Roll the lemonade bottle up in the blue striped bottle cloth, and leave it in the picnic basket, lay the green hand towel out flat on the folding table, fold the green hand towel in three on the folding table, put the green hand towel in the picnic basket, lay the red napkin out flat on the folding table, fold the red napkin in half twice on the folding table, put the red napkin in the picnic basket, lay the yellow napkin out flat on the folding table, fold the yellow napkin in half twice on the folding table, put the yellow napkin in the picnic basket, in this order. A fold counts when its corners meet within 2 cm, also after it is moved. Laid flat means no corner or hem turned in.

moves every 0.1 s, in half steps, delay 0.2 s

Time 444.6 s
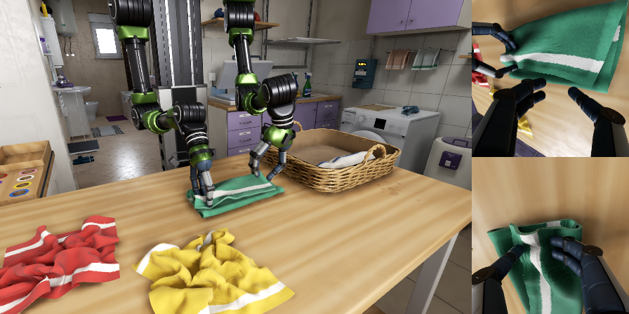C521 R479596408502600498452503588043t500448645i512508645m488509645e416555491 L522580413456588482582547533034t500537646i512485647m488486647e516539500

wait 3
L476500480498502511500
L455500459497506521500
L438500441495508529500
R500506502500502500500 L433500438495508531500
L432500442493508534500
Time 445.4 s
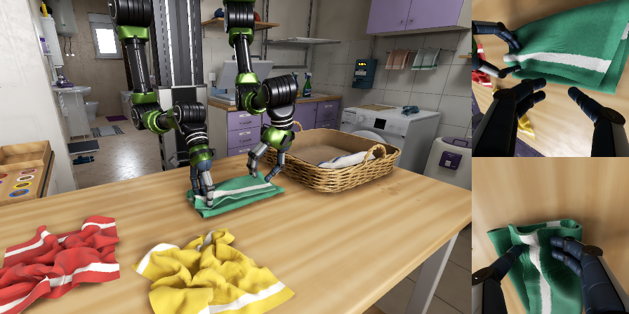C521 R479596408501600498452503588044t500447645i512508645m488509645e416555491 L519580411452586482580551532034t500537646i512485647m488486647e516538499

L432500446493508534500
L433500450493508534500
L436500454495508529500
L435502460495506521500
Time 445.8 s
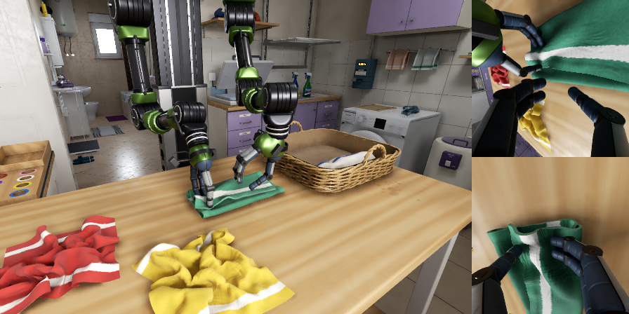C521 R479596408501600498453503588044t500447645i512508645m488509645e416555491 L508580401437576483571565527034t500537646i512485647m488486647e516532491

L433506464
L434510468499500504500
L437514472
L445518477
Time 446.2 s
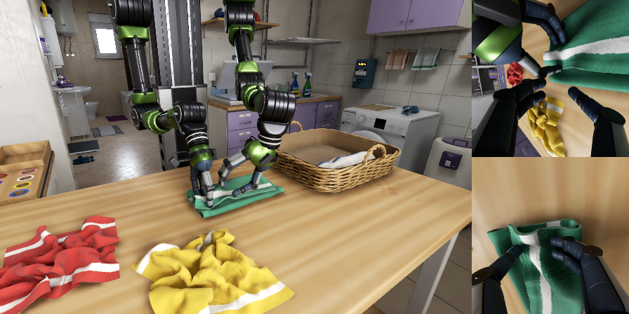C521 R479596408501600498453503588045t500447645i512508645m488509645e416555491 L497581394427566484563575522034t500537646i512485647m488486647e515526485

L453522484
L465518487
L474514490
L481516495
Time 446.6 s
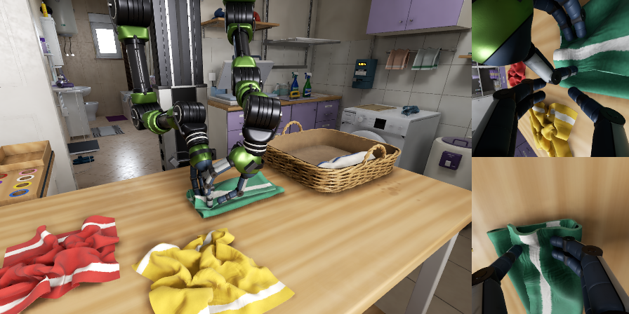C521 R479596408502600498453503588045t500447645i512508645m488509645e416555491 L488583389427566484562575523034t500537646i512485646m488486647e511521480

L487514496
hold
L496504501
hold
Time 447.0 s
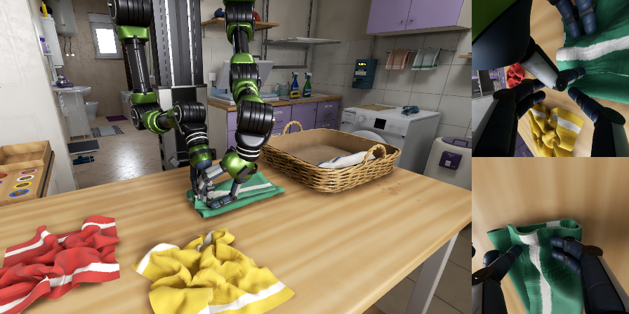C521 R479596408501600498453503588045t500447645i512508645m488509645e416555491 L484586388427566483562575523034t500537646i512485646m488486647e510518478

hold
hold
L500502502
L500506502
L500508502
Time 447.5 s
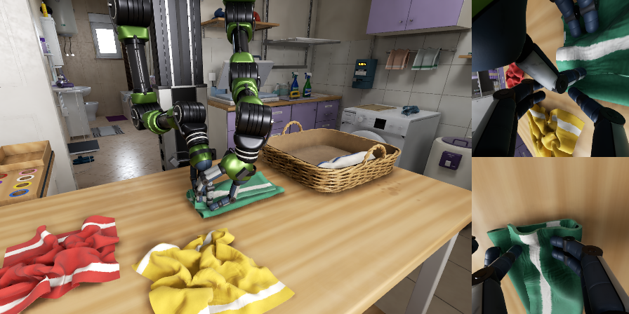C521 R479596408501600498453503588045t500447645i512508645m488509645e416555491 L484587388427566483562575523034t500537646i512485646m488486647e509518477

L500508502
L500508502
L500508502
L501508504
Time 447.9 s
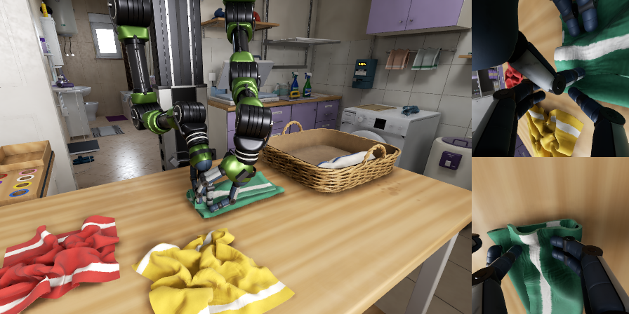C521 R479596408501600498453503588045t500447645i512508645m488509645e416555491 L483588388427566483562575523034t500537646i512485646m488486647e509517477

L501510504
L503510504
L502510502
hold
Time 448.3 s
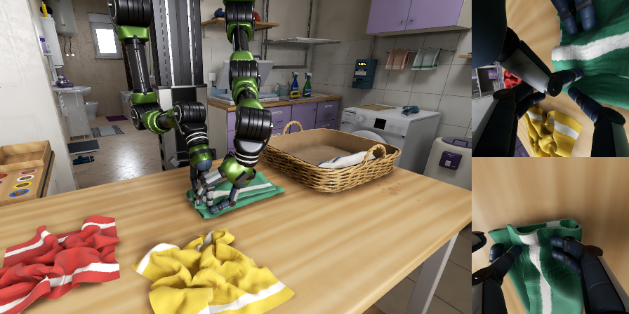C521 R479596408501600498453503588045t500447645i512508645m488509645e416555491 L483589388427566483562575523034t500537646i512485646m488486647e509516476

L500504502
hold
hold
Rt500510500
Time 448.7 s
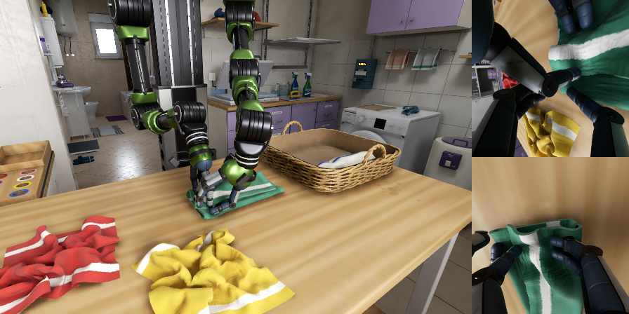C521 R479596408501600498453503588045t500446645i512508645m488509645e416555491 L484591388427566483562575523032t500534645i512485646m488486647e510515475

Rt500526500
hold
Rt500523500
hold
hold
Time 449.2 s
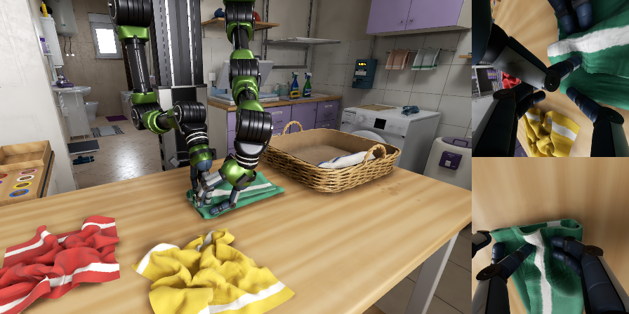C521 R479596408502600498453503588026t500466646i512509646m488510645e416555490 L484591387427566483563575523031t500534645i512485646m488486647e510515475

Rt500507499
R499508504
hold
hold
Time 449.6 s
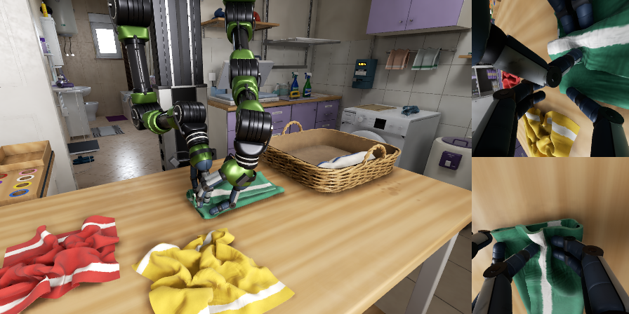C521 R479595408502600498453503588019t500473646i512510646m488510646e416555490 L484591388427566483562575523031t500534645i512485646m488486647e510515475

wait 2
Rt500510500i500493497m500492497
Rt500521495
Rt500524493
Rt500525491
Rt500523490
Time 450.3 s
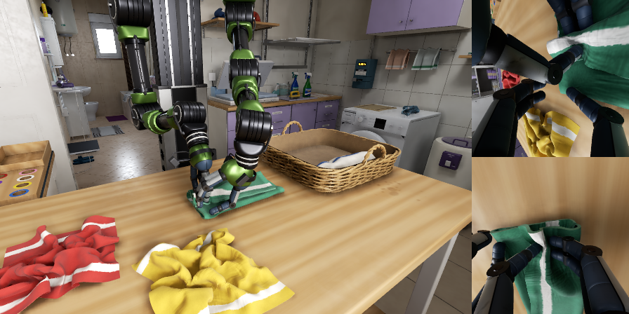C521 R480595408502600498453503588010t500479646i512506644m488506644e416555490 L484591388427566483562575523031t500534645i512485646m488486647e510515475

Rt500523490
Rt500522490
hold
hold
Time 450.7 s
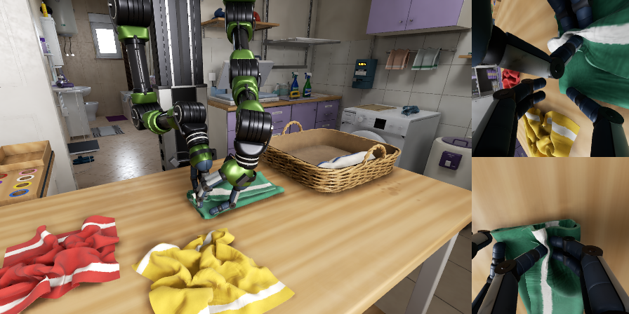C521 R480596408502600498453503588000t500490644i512508645m488507644e416555490 L484591387427566483562575523031t500534645i512485646m488486647e510515475

R497504507496500499500 L500496502
R497500507493500497500 L502494502
R495496509489500496500 L504490501
R497494509489500496500 L507488503
R497492509487500494500 L509486505
